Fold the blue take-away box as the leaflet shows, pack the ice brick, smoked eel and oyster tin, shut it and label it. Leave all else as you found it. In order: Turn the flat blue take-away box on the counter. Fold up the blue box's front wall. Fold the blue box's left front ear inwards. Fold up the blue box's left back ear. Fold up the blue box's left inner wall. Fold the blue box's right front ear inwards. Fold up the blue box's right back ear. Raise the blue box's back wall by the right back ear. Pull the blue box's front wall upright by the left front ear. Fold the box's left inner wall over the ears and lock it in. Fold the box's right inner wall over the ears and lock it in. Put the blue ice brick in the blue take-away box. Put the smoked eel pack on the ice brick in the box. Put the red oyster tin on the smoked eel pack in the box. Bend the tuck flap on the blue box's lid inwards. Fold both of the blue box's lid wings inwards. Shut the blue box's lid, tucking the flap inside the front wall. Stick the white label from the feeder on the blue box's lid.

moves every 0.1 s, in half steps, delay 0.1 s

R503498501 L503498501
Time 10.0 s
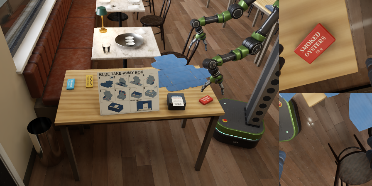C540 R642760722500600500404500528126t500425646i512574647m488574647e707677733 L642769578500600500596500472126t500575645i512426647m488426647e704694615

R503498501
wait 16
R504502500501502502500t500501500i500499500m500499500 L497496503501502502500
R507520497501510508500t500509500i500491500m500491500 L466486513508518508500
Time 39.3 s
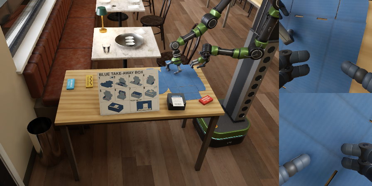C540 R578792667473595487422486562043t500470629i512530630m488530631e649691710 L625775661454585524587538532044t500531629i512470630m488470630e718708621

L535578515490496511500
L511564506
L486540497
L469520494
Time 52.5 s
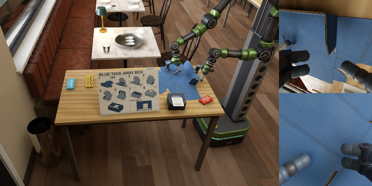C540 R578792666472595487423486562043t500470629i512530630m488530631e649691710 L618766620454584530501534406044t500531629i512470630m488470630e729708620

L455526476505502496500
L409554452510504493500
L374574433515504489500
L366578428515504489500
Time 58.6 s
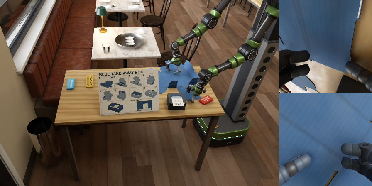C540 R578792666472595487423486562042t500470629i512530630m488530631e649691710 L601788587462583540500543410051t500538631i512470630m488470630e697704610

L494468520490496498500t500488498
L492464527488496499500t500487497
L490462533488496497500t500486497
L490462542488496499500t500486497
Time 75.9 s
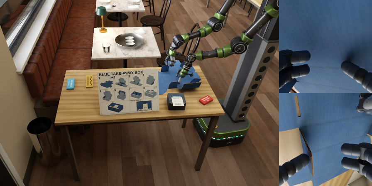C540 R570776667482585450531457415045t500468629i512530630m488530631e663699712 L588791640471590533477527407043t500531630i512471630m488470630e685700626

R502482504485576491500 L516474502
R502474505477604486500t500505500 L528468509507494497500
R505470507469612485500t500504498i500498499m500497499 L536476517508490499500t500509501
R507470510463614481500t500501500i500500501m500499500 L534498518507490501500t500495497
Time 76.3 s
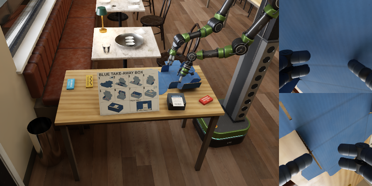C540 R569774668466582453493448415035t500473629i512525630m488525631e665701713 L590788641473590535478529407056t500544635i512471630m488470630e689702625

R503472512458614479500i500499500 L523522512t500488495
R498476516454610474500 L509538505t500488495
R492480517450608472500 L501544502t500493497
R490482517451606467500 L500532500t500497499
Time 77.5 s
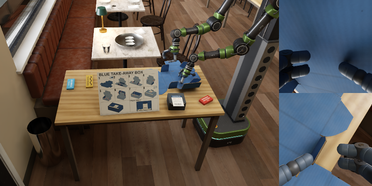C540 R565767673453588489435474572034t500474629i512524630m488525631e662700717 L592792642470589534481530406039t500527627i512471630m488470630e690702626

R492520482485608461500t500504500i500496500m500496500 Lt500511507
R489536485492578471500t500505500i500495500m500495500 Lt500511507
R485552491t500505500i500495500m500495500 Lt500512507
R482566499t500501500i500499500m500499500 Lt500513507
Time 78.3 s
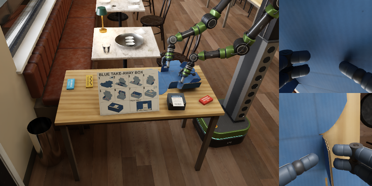C540 R561781671472596503483492598018t500482629i512517630m488517630e649692711 L593791642470589534482529406040t500528629i512471630m488470630e691702626

R500502500t500504500i500495500m500495500 Lt500516507
Rt500505500i500495500m500495500 Lt500516507
Rt500505500i500495500m500495500 Lt500517506
Rt500505500i500495500m500495500
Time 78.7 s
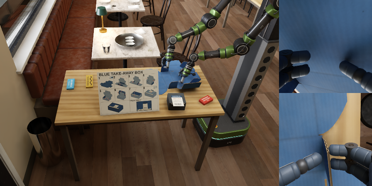C540 R561781671472596503482492598008t500487629i512512631m488512631e648692711 L593791642470589533482529406041t500528629i512471630m488470630e691702626

Rt500505500i500495500m500495500 Lt500518506
Rt500505500i500495500m500495500
Rt500502499i500498499m500498499
Rt500506495i500495496m500495496 Lt500518506
Rt500511491i500492494m500492494
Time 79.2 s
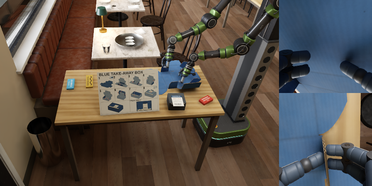C540 R561781671472596503482492598000t500491630i512508631m488508631e648692711 L593791642470589533482529406042t500529629i512471630m488470630e691702626

Rt500512491i500491494m500491494 Lt500518506
Ri500491495m500491495
Lt500519506
hold
hold
L505526502t500519506
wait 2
R498498501
Lt500520505
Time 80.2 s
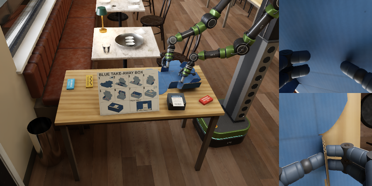C540 R561781671472596503482492598000t500493628i512507630m488507630e648692711 L593791642470589533482529406042t500530629i512471630m488470630e691702626

hold
hold
hold
R518488496499500503500 Lt500519506
R539478498
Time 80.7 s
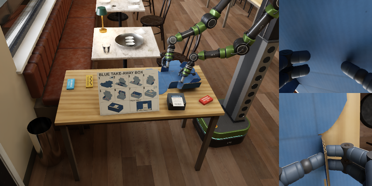C540 R561781672472596503482492598000t500493628i512507630m488507630e648692711 L593791643470589533482529406043t500531629i512471630m488470630e691702626

R558478503500500504500
R567484508500500504500
R573496512498500510500m500490493
R575508513495500519500
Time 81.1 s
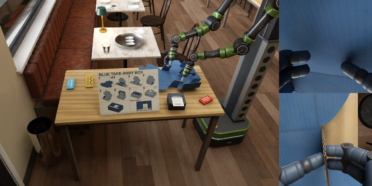C540 R568778672469595503483492598000t500492628i512507629m488507631e660699714 L593791643470589533482529406043t500531629i512471630m488470630e691702626

R575524513494500531500
R575536513492500541500
R571546513490500546500
R562552512490498546500
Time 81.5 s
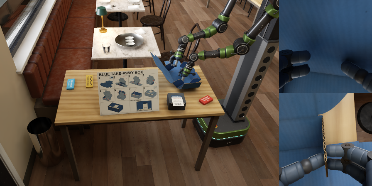C540 R578779673454589500485492599000t500493627i512508629m488507631e679706720 L593791643470589533482529406043t500531629i512471630m488470630e690702626

R543544509493498534500t500509495i500490496m500489492 Lt500518506
hold
R510518502
hold
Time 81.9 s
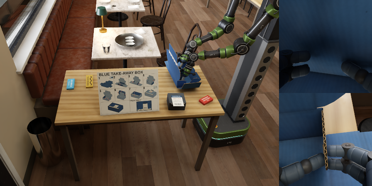C540 R585784675435576496486494599000t500493627i512508629m488507631e692708725 L593791643469589533482529406043t500531629i512471630m488470630e690702626

R504512500501500497500
Lt500517506
hold
R502510499
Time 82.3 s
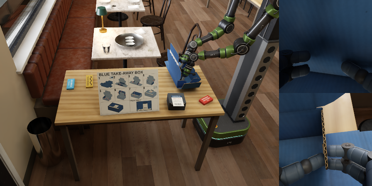C540 R586784675435576496486494599000t500493627i512508629m488507631e693708725 L593791643470589533482529406043t500531629i512471630m488470630e690702626

R504512498 L504502498t500500503i500504500m500505500
R506518499 L505458498t500497501
R507520501 L510416489499492503500t500495500
L517378475487478515500t500495498i500502500
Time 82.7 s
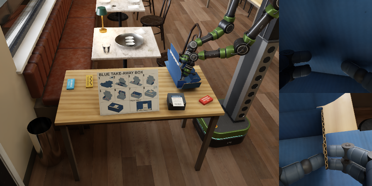C540 R586784675435576496486494599000t500493627i512508629m488507631e693708725 L593790642471589534482530406040t500531631i512473630m488473630e692703626

Rt500508496m500488491 L540378456474464525500t500492496i500505499m500505499
L563394440465456530500t500499500i500500501m500500501
L587426434463454531500
R504510500 L610456441462452532500i500498501m500498501
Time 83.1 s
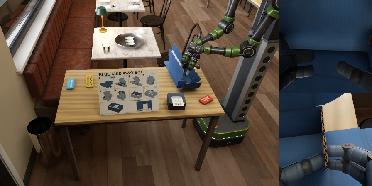C540 R586785675435576496486494599000t500493627i512508629m488507631e693708725 L598771636457588518495518402029t500524628i512477630m488477630e706707624

L628480453465456530500m500499500
L638496461470464526500
L610512467478474519500
L552532475
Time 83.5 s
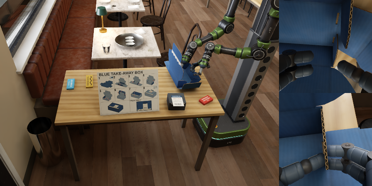C540 R586785675435576496486494599000t500493627i512508629m488507631e693708725 L616766627442580489518499402034t500526629i512475631m488475631e725708619

L498544481t500495500i500505500m500505500
Rt500508497m500488490 L469550485
L464548487t500495500i500505500m500505500
L464546487t500495500i500505500m500505500
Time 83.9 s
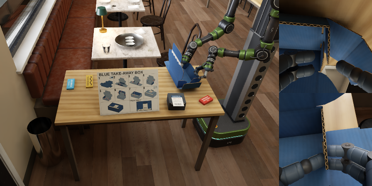C540 R586785675435576496486494599000t500493627i512508629m488507631e693708725 L621772623439577481524495403027t500523629i512478631m488478631e727708618

L472538491t500495500i500505500m500505500
L482524495t500495500i500505500m500505500
Lt500495500i500505500m500505500
Lt500495500i500505500m500505500
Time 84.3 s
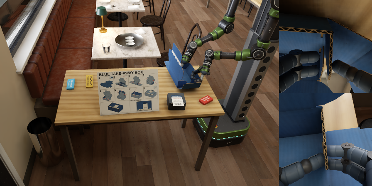C540 R586785675435576496486494599000t500493627i512508629m488507631e693708725 L616778621439577481524495403016t500517629i512484631m488484631e722708620

L502500499t500495500i500505500m500505500
Rm500487489 Lt500495500i500505500m500505500
Lt500495500i500505500m500505500
Lt500495500i500505500m500505500
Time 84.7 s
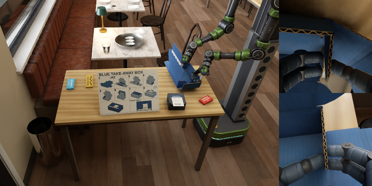C540 R586785675435576496486494599000t500493627i512508629m488507630e693708725 L616779621439577481524495403005t500511630i512489631m488489631e721708620

L496502500502500495500t500499500i500501500m500503500
L485506500504500483500t500496496i500504497m500503497
L473510499506500473500t500491493i500507495m500506495
L469514498507500466500t500487490i500510494m500509494
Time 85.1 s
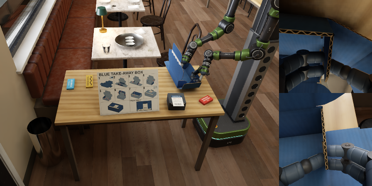C540 R586785675435576496486494599000t500493627i512508629m488507630e693708725 L615779621442579481524495403000t500509630i512492631m488493631e720708621

L470520496507500466500i500509495
L472524495506500464500t500488492
R504510500500500504500 L478524494505500472500
R504510500496500517500 L486516497503500481500
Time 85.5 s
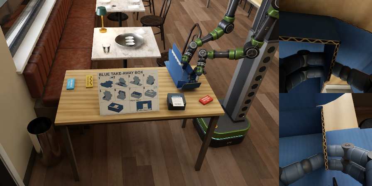C540 R586785675435576496486494599000t500493627i512508629m488507630e693708725 L610782620458589485523494403000t500508628i512493629m488492630e709707624

R504510500495500528500
R504508500494502536500 L500504500
R504508500495502537500
R503508501495502537500
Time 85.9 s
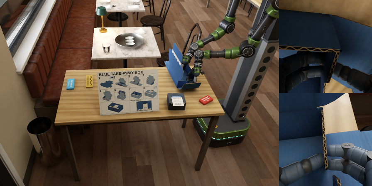C540 R586785675426566494487495599000t500493628i512508630m488507630e696708726 L608784620466593486522494403000t500508628i512493629m488492630e703706625

R503508503496502530500
R504508505498502520500
Li500508497m500510494
R504510505501500506500t500511493m500491496
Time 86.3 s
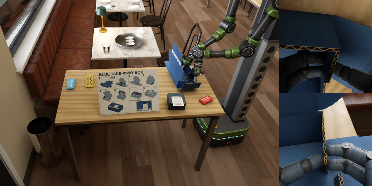C540 R586785675415553493489496599000t500493628i512507631m488507629e697708727 L608784620466593486522494403000t500508628i512493629m488492630e703706625

R503510503
hold
Lt500491494i500506497m500508495
L501498502t500497498i500502499m500503498
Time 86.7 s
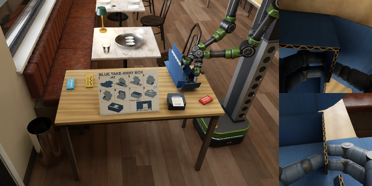C540 R585785675415552494489494599000t500493627i512508631m488507629e697708726 L608784620466593486522494403000t500508628i512493629m488493630e703706625

L500494500t500501500i500499500m500499500
Lt500502500i500498500m500498500
L500496500t500503500i500496500m500497500
Lt500504500i500496500m500496500
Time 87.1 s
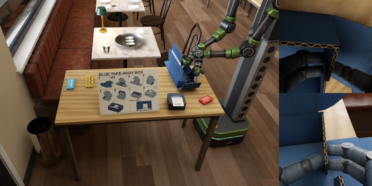C540 R586785675415552494489494599000t500493627i512508631m488507629e697708727 L609784620465593486522494403002t500510629i512491630m488491631e703706625

L503492501t500512500i500488501m500488500
L516460506t500512501i500489501
L531420511503500501500t500503501i500497501m500497500
L546388506515506509500t500507500i500493500m500493500
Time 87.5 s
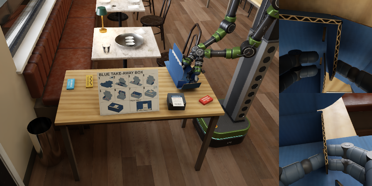C540 R586785675415552494490495599000t500494627i512508631m488507629e697708727 L610780621465593486522493403023t500521629i512481630m488481631e704706625

L558376492524514516500t500510500i500490500m500489500
L562376466534518522500
L559384441537520525500i500493500
L552404410540522526500
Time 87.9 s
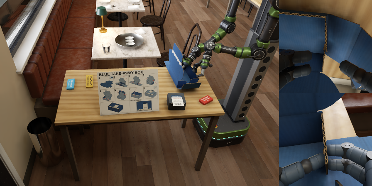C540 R586785675414551493490495599000t500493627i512508631m488507629e697708727 L618761619457590501515509402041t500530629i512472631m488471631e721708620

L542428392537520525500
L528454414524514520500
L513476451512506512500
hold
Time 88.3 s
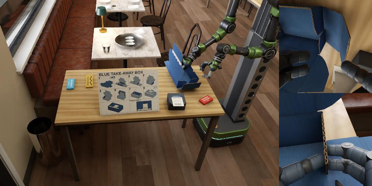C540 R586785675414551493490495599000t500493627i512508631m488507629e697708727 L624749604448582524503529404044t500531629i512470631m488470631e737707622

hold
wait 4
L501498502
hold
hold
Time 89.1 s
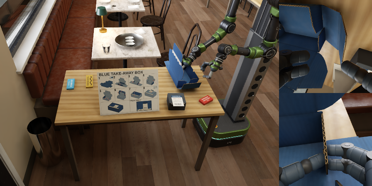C540 R586785675414551493490495599000t500493627i512508631m488507629e697708727 L625748603447581524502530405044t500531629i512470631m488470631e738707623

L503500501
hold
hold
hold
R503506501503498488500 L484506529491496500500t500495500i500505500m500505500
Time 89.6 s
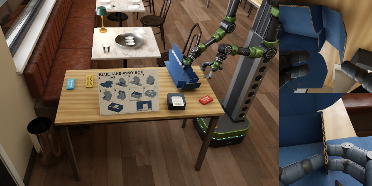C540 R586785675414551493490495599000t500493627i512508631m488507629e697708727 L625748603447581524502530405044t500531629i512470631m488470631e738707623

R501502502504498474500 L468512558482490499500
R499502503506498469500 L458522584473484499500t500499500i500501500m500501500
R499502503506500478500 L461540596464476498500t500495498i500504499m500504499
L477560593458472499500t500498500i500501500m500501500
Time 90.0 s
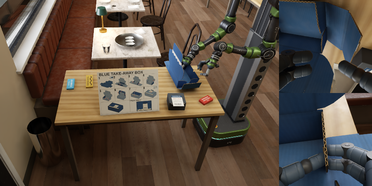C540 R586785675421561494488495599000t500493627i512508631m488507630e697708727 L620751612446584512508520402037t500527629i512473630m488473631e735708620

L507584571456472500500t500495498i500504499m500504499
L523594542463478501500t500501501i500500501m500501500
L513590514
R503504501 L490576498491494500500t500497501i500504500m500505500
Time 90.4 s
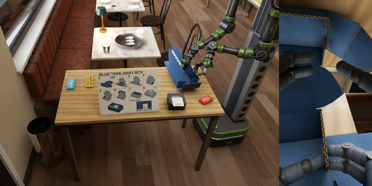C540 R585785675423563495488494599000t500493627i512508630m488508630e696708726 L620765622447583485523497403031t500524629i512476630m488476630e727708619

L474562490i500505500
Rm500490493 L468554488t500495500i500505500
L468550488t500495500i500505500m500505500
L474542492t500495500i500505500m500505500
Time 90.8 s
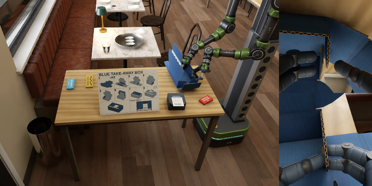C540 R585785675423563495488494599000t500493627i512508630m488507630e696708726 L616776621447583482525495403023t500521629i512480631m488480630e721708621

L484528494t500495500i500505500
Lt500495500i500505500m500505500
Lt500495500i500505500m500505500
Lt500495500i500505500
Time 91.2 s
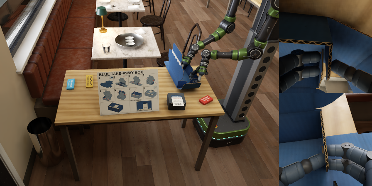C540 R585785675423563495488494599000t500493627i512508630m488507630e696708726 L613780620447583482525495403011t500514629i512486631m488486630e716708622

Lt500495500i500505500m500505500
Lt500495500i500505500m500505500
Lt500495500i500505500m500505500
L498502501500500496500t500501500i500501500m500505500
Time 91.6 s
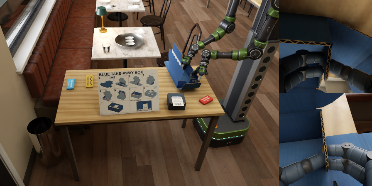C540 R585785675423563495488494599000t500493627i512508630m488507630e696708726 L613780620447583482525495403001t500509630i512491631m488491630e716708622

L487508501502500484500t500498498i500502498m500501499
R503504501499500503500 L477516501506500473500t500493495i500505496m500504497
R502504499496500515500 L471524499507500466500t500488492i500508495m500506496
R502508499494500527500 L475526498508500468500t500487491i500509495m500508495
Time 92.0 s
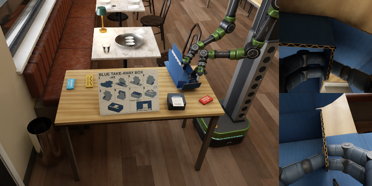C540 R585785675422562494488494599000t500493627i512508630m488507630e696708726 L611782620455588484524494403000t500508629i512492630m488493630e712708623

R503516501495500528500 L484518498506500478500m500509495
R502518504496500521500 Lm500509494
R502518504i500490494m500490496 Li500508497
R502520505500500511500
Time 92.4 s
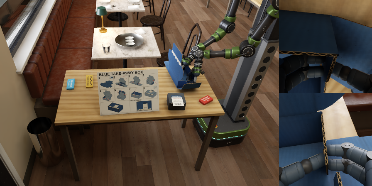C540 R585785674415552492488495599000t500494627i512508631m488508629e696708726 L609784620466593487523494403000t500508628i512493629m488492630e702706625

hold
hold
hold
hold
